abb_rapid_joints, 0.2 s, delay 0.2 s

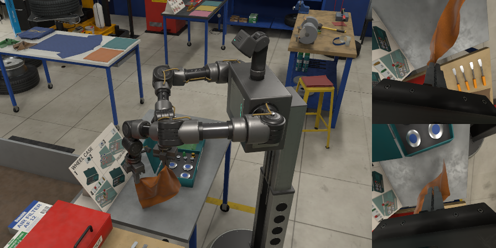R joints 94 -3 -112 93 -67 3 119, 465 5 1057, 0 0 -100, -91 41 0, 3. L joints 92 0 -116 61 -68 15 -1, 611 77 1057, 0 0 -100, -44 90 0, 2. Torso joints 932. Base. Camera 530 1337 2168, -10 -83 -54, -99 13 -2
T_ROB_R: MoveAbsJ [93.9,-3.0,-112.5,92.7,-67.3,2.8,119.4], vmax, fine, tool0;
T_ROB_R: g_MoveTo 2.6;
T_ROB_L: MoveAbsJ [92.1,0.4,-116.1,60.6,-67.8,14.5,-1.4], vmax, fine, tool0;
T_ROB_L: g_MoveTo 2.5;
Set_torso [932.3];
Set_base [0.0,0.0,0.0];

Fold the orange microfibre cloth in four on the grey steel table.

T_ROB_R: MoveAbsJ [93.3,-4.7,-113.8,91.7,-65.9,2.5,120.3], vmax, fine, tool0;
T_ROB_R: g_MoveTo 0.0;
T_ROB_L: MoveAbsJ [91.3,2.0,-116.0,62.7,-67.0,12.9,-1.0], vmax, fine, tool0;
T_ROB_L: g_MoveTo 5.6;
